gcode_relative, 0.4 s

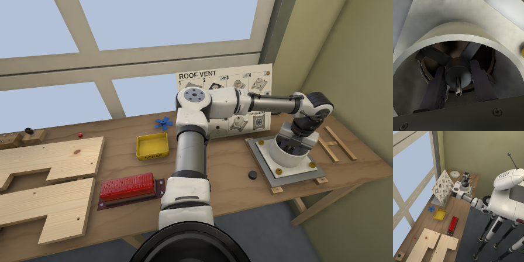R 608 -391 64, -1 0 -100, -62 -78 0, 32. Base. Camera 249 -7 599, 68 -6 -73, -9 -100 0

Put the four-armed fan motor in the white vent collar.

G91 G1 X0.0 Y0.0 Z0.0 A0.0 B0.0 C0.0 S47.4
